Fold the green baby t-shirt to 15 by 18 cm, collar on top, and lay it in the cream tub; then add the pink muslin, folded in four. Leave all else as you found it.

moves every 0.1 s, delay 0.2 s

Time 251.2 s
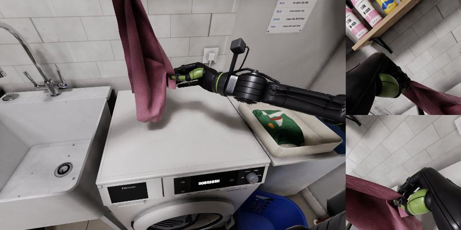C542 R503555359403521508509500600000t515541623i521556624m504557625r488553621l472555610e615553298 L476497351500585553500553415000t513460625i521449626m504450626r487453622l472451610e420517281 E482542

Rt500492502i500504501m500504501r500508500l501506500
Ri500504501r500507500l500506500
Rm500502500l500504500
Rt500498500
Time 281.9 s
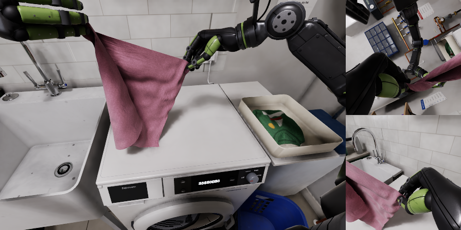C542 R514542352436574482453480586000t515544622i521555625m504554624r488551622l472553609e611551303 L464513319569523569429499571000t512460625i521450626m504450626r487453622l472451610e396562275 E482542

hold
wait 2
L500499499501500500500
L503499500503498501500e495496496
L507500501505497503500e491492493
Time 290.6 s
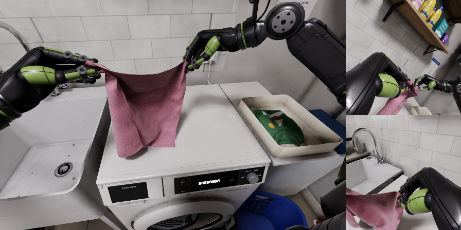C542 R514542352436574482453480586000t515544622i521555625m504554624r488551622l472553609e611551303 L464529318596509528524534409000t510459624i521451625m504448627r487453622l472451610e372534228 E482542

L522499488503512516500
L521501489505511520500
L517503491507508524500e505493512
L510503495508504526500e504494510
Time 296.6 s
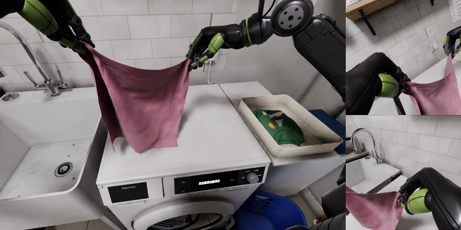C542 R517540351437576485454479586000t515544622i521555625m504554624r488551622l472553609e612550302 L462521323532586539489544411000t510459624i521451625m504449627r487453622l472451610e382520245 E482542

R524477485506504494500 L513496496
R523478483507504494500 L513496495
R522480482507504494500 L513496494
R519484482506504494500 L511497492
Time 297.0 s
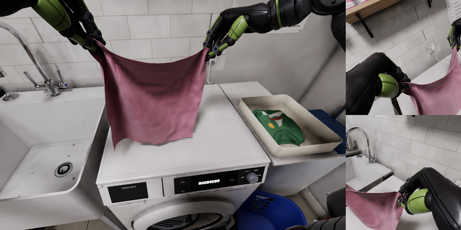C542 R527530346443582496457474587000t515544622i521555625m504554624r488551622l472553609e616547297 L468520322532586539489544411000t510459624i521451625m504449627r487453622l472451610e385517249 E482542

R516489481505504494500 L509498491
R512494480505504495500 L507498490
R510496479505503495500 L506499488
R510497477505503495500 L506501485
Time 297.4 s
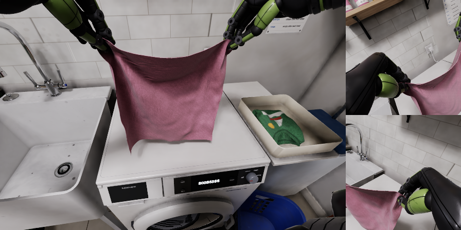C542 R537524339450586507461470587000t515544622i521555625m504554624r488551622l472553609e618545293 L473519319532586539489544411000t510459624i521451625m504449627r487453622l472451610e388514250 E482542

R510497476505503495500 L506501484501500501500
R510497475505503495500 L506501482
R510497474505503495500 L507502480501500501500
R509498474505503496500 L506503480500500502500
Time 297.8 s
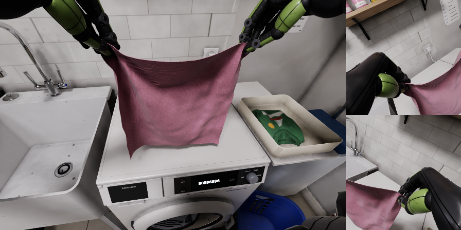C542 R542523329457589517463466586000t515544622i521555625m504554624r488551622l472553609e622545288 L476519314531586540489545411000t510459624i521451625m504449627r487453622l472451610e388512249 E482542

R509498474505503496500 L507503480500500502500e503490492
R508498476504503496500 L506502480501500501500
R507498478503503496500 L505502481501500501500
R506499480503502496500 L504503483
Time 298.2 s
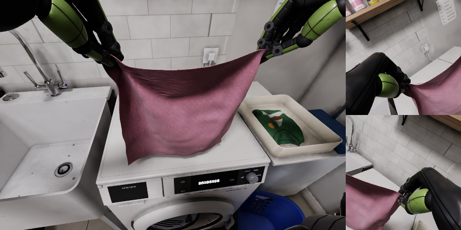C542 R547523319464590526465461585000t515544622i521555625m504554624r488551622l472553609e624545283 L480520305529587541488546412000t510459624i521451625m504449627r487453622l472451610e389509247 E482542

R505499483503502497500 L504503485500500501500
R503499486502502498500 L503502488500500501500
R502499489501501498500 L502501490501500501500
hold
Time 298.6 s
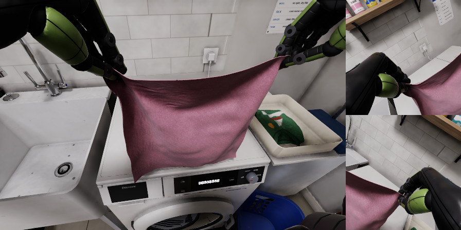C542 R550522310470590532467458584000t515544622i521555625m504554624r488551622l472553609e625545281 L482522298528586542488546412000t510459624i521451625m504449627r487453622l472451610e390506245 E482542

R499499499 L499500499
L499500500
hold
hold
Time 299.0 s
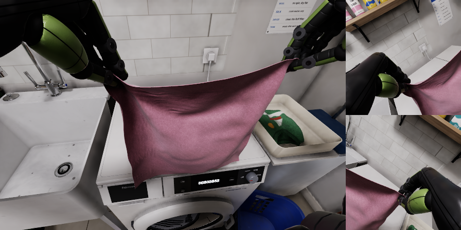C542 R551522307472590534467458584000t515544622i521555625m504554624r488551622l472553609e625544282 L483522295527586543487547413000t510459624i521451625m504449627r487453622l472451610e391505244 E482542

hold
L498500500
R498499500 L498500501
hold
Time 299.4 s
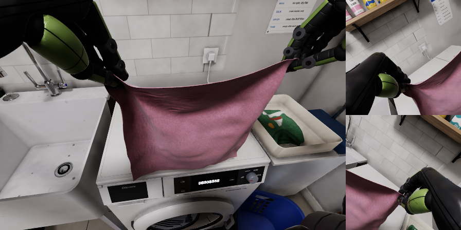C542 R551522307471590533467458584000t515544622i521555625m504554624r488551622l472553609e625544282 L483522295527586543487547413000t510459624i521451625m504449627r487453622l472451610e391505244 E482542

hold
hold
hold
hold
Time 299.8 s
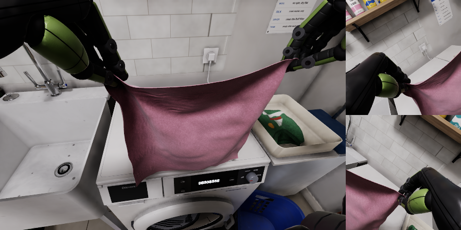C542 R551522308471590533467458584000t515544622i521555625m504554624r488551622l472553609e624544282 L483522296527586543487547413000t510459624i521451625m504449627r487453622l472451610e391505244 E482542

hold
hold
hold
hold
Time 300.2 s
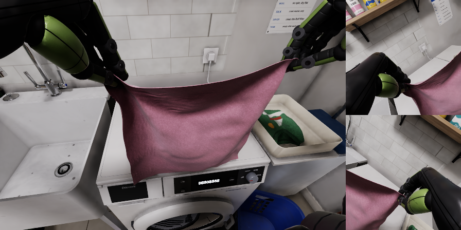C542 R551522308471590533467458584000t515544622i521555625m504554624r488551622l472553609e624544282 L483522296527586543487547413000t510459624i521451625m504449627r487453622l472451610e391505244 E482542

hold
hold
hold
hold
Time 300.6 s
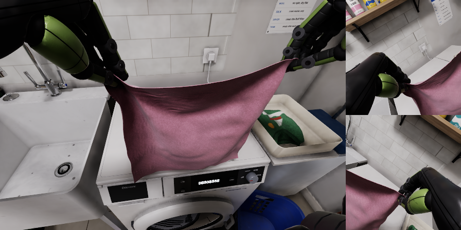C542 R551522308471590533467458584000t515544622i521555625m504554624r488551622l472553609e624544282 L483522296527586543487547413000t510459624i521451625m504449627r487453622l472451610e391505244 E482542

hold
hold
hold
hold
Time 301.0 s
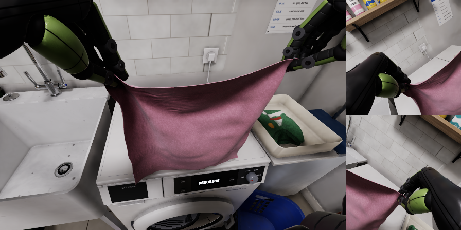C542 R551522308471590533467458584000t515544622i521555625m504554624r488551622l472553609e624544282 L483522296527586543487547413000t510459624i521451625m504449627r487453622l472451610e391505244 E482542

hold
hold
hold
R499501497499500499500 L499501497498500500500
R499503495498500499500 L500504495497500500500
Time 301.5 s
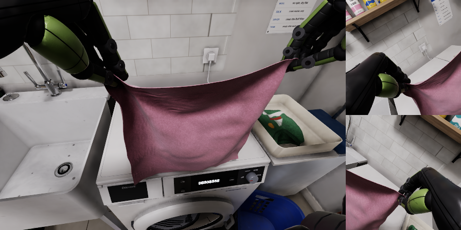C542 R551522308471590533467458584000t515544622i521555625m504554624r488551622l472553609e624544282 L483522296527586543487547413000t510459624i521451625m504449627r487453622l472451610e391505244 E482542

R500505494496500499500 L500506494496500501500
R501506493495500499500 L500508493495500501500
R500508494496499499500 L500510493495500501500
R499510494496499499500 L500511494495500501500
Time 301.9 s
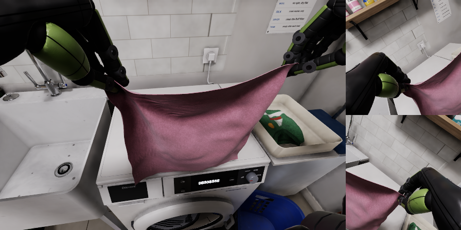C542 R551524306472591530466461586000t515544622i521555625m504554624r488551622l472553609e625544282 L483524294527588539487543411000t510459624i521451625m504449627r487453622l472451610e391505244 E482542

R499511495496500499500 L500511496495500500500
R499511497496500499500 L499512498496500500500
R499512500 L499514500497500501500
R499514502497500500500 L499515502497500501500
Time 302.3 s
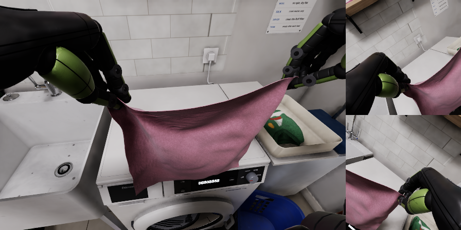C542 R552529303473593525465467588000t515544622i521555625m504554624r488551622l472553609e626546279 L484529291526591532487536408000t510459624i521451625m504449627r487453622l472451610e392505245 E482542

R498516504497500500500 L498517503497500500500
R498518505498500499500 L498518505498500500500e498505504
R498519506498500499500 L497519507498500500500e498505504
R497519506e505509483 L497519507
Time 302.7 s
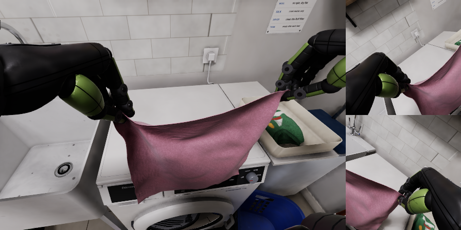C542 R552535304474594520465471589000t515544622i521555625m504554624r488551622l472553609e628549273 L484536291525593528486532406000t510459624i521451625m504448627r487453622l472451610e391507248 E482542

R497518507499499500500e504509485 L497518508499500500500
R497517508e503508486 L497516508e500505504
R498514510 L497514509e499506509
R497512511 L497513511e498509511
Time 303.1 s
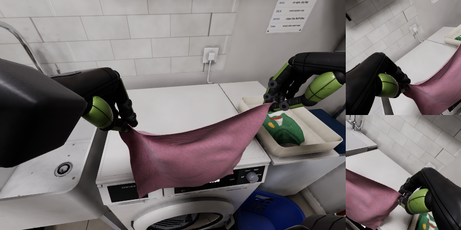C542 R551543306475595517464474590000t515544622i521555625m504554624r488551622l472553609e630552266 L483544295525593526486530405000t510459624i521451625m504448627r487453622l472451610e391510250 E482542

R497512514 L497513514e498510509
R496511516 L496512515
R496511517 L495511517
R495511518 L495511519
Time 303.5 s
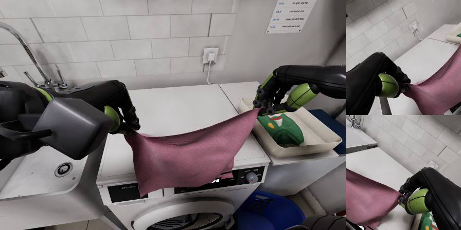C542 R550550312474595517464474590000t515544622i521555625m504554624r488551622l472553609e631554261 L482551300525594526486529405000t510459624i521451625m504448627r487453622l472451610e390514254 E482542

R495511519 L495510520
R495510520 L495509520
R495509521 L495509521
R495509521 L496509522
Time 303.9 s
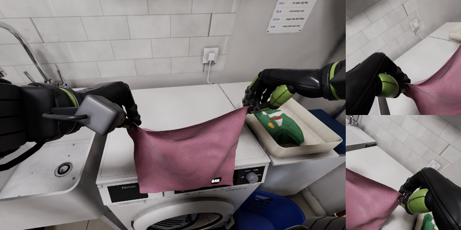C542 R549556320475595517464474590000t515544622i521555625m504554624r488551622l472553609e631553262 L481556308525594525486529405000t510459624i521451625m504448627r487453622l472451610e389519257 E482542

R495509520 L495509521
R495509520 L495509520
R495508520 L495509520e501507506
R495508520 L495509520e502506506
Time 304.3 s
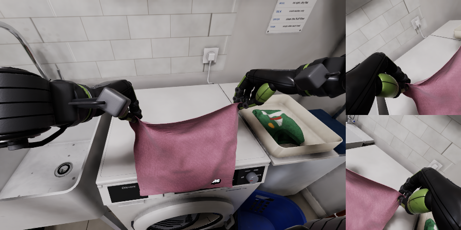C542 R547560329474595517464474590000t515544622i521555625m504554624r488551622l472553609e630552266 L479561317524594525486529405000t510459624i521451625m504448627r487453622l472451610e389524260 E482542

R496509520 L495509521e503507507
R496509521 L496509522
R495508522 L496508521
R495509522 L495508521
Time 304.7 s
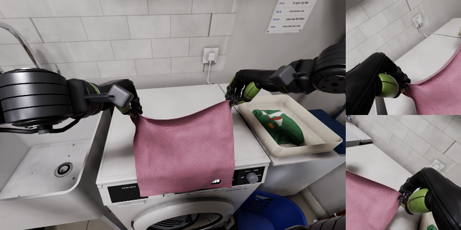C542 R546565338475595517464474590000t515544622i521555625m504554624r488551622l472553609e629551272 L478565327524594525486529405000t510459624i521451625m504448627r487453622l472451610e390527263 E482542

R495508522 L495508522
R495507521 L495508522
R495506521 L495506521
R496506521 L495505521
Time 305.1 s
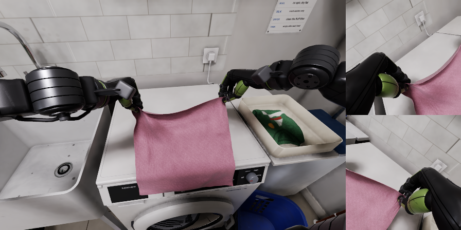C542 R544569349475595517464474590000t515544622i521555625m504554624r488551622l472553609e626551278 L476570337524594525486529405000t510459624i521451625m504448627r487453622l472451610e391531266 E482542

R496505520 L496505521
R496504520 L496504520
R496503520 L495503520
R495503520e492498514 L495503521e503502504
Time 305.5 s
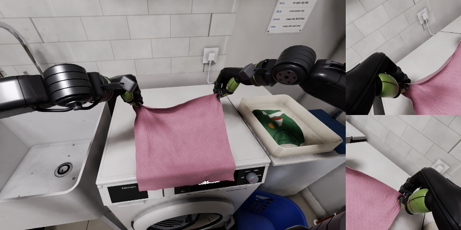C542 R542572359475595517464474590000t515544622i521555625m504554624r488551622l472553609e623552285 L474573347524594525486529405000t510459624i521451625m504448627r487453622l472451610e393534270 E482542

R495502521 L496503522
R495501522 L496502522
R496502521 L496501521
R496501519 L495501518
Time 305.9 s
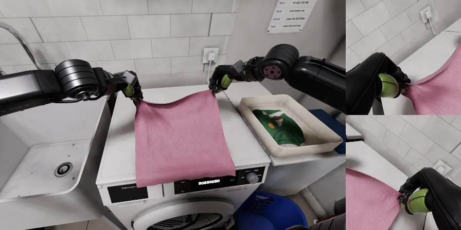C542 R541574368475595517464474590000t515544622i521555625m504554624r488551622l472553609e620551291 L472575357524594525486529405000t510459624i521451625m504448627r487453622l472451610e396535273 E482542

R496500515 L496500514
R497500509 L497500510
R499499504 L499499505
hold
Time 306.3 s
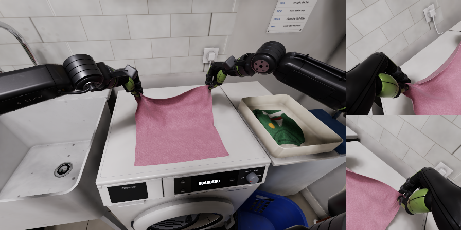C542 R539575377474595517464474590000t515544622i521555625m504554624r488551622l472553609e616552297 L471576365524594525486529405000t510459624i521451625m504448627r487453622l472451610e400536276 E482542

hold
hold
hold
hold
R500498498 L499499498
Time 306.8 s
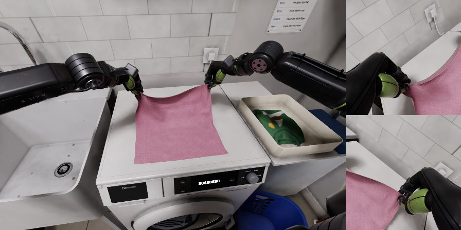C542 R539575379474595517464474590000t515544622i521555625m504554624r488551622l472553609e615552298 L471576367524594526486529405000t510459624i521451625m504448627r487453622l472451610e401536277 E482542

hold
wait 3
R500500496 L500500496500500499500
R500501493500500501500 L500501493
R501501490501499502500 L500502491501501499500
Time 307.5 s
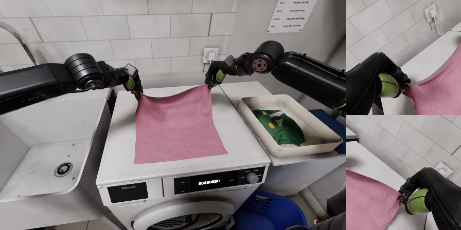C542 R539575378474595517464474590000t515544622i521555625m504554624r488551622l472553609e615552298 L471576367524594526486529405000t510459624i521451625m504448627r487453622l472451610e400536277 E482542

R501502488501499502500 L501502490502501498500
R502503488501499502500 L501503488
R502504487501499503500 L500504488501501498500
R502504486501498503500 L500504488501501498500
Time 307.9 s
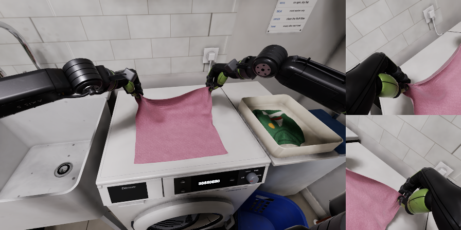C542 R539576375472594518464472589000t515544622i521555625m504554624r488551622l472553609e617552295 L471577364527593527486531406000t510459624i521451625m504448627r487453622l472451610e398538275 E482542

R502504486501498502500 L500505487502501498500
R501504486501499502500 L501504486
R501504486501499502500 L501504486501501499500
R502504485501499502500 L501505486501501498500
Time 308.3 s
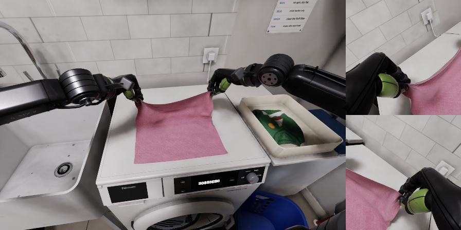C542 R541579370468593519463469588000t515544622i521555625m504554624r488551622l472553609e621553289 L472579359529591528486533407000t510459624i521451625m504448627r487453622l472451610e394541273 E482542

R502505484501499502500 L501506486501501498500
R502505484501499502500 L501505485501501499500
R502505484501499502500 L501505485501501499500
R503506484501499502500 L501506485502501498500
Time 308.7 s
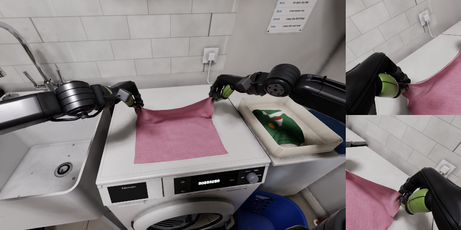C542 R541581364465591520463467587000t515544622i521555625m504554624r488551622l472553609e624553283 L473582353532590529485535408000t510459624i521451625m504448627r487453622l472451610e391544270 E482542

R502506484501499502500 L501506484
R502507483501499502500 L501507484501501499500
R502508483501498502500 L501508484501501498500
R502508482500498502500 L501510484501501498500
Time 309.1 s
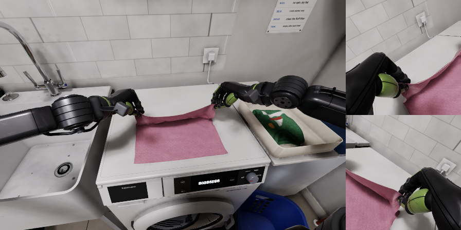C542 R542584357462590521463464585000t515544622i521555625m504554624r488551622l472553609e627552276 L473585347534589531485537409000t510459624i521451625m504448627r487453622l472451610e388548268 E482542

R502509482500499502500 L501510484
R502510483501499502500e501498491 L501510483501500499500e495510494
R502510483501499502500e504499483 L502511483502501498500e495511493
R503510483501499503500 L502511485
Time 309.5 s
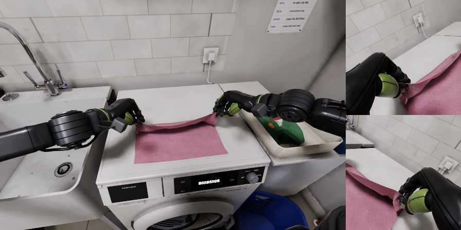C542 R544588350459589521462462584000t515544622i521555625m504554624r488551622l472553609e629551269 L474589340536588531484539409000t510459624i521451625m504448627r487453622l472451610e386553265 E482542

R502512483501499502500 L501511485501501499500
R502510485501499502500 L501510486501501498500
R502512485501498502500 L501513486501501498500
R502513485501499502500 L500514486502501498500
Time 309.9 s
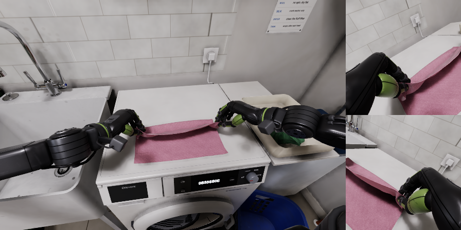C542 R545593343455587522462459583000t515544622i521555625m504554624r488551622l472553609e631550262 L475594334538586533484542410000t510459624i521451625m504448627r487453622l472451610e383558262 E482542

R502514484501499503500i500493498 L501514485502501498500
R502514485501498503500 L501514486501501498500e500536485
R502514486501498502500 L501514487501501498500e503553478
R501513487501499502500t501508497 L499514489e506555475
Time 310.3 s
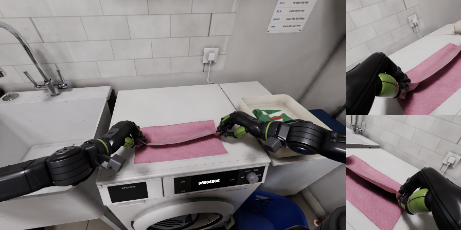C542 R546599337452585522462457582000t515544622i521555625m504554624r488551622l472553609e631550256 L476600328542584534484544412000t510459624i521451625m504448627r487453622l472451610e382566258 E482542

R500511489501499502500 L499512490502500499500e509546477
R500508491 L500509492e509535481
R500506493501499501500 L500507494501500499500e508525485
Le504513491
